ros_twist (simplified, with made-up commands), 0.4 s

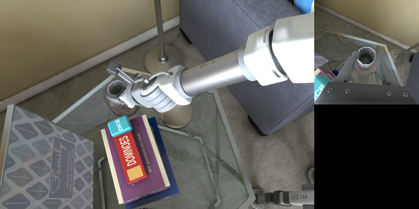R 773 -177 709, 63 -32 -71, -45 -89 0, 52. Camera 555 101 1292, 15 -38 -91, -98 -17 -9

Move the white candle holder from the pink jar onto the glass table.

twist: {linear: {x: -0.045, y: -0.036, z: 0.136}, angular: {x: 0.00, y: 0.00, z: 0.11}}
gripper: {position: 0.042}
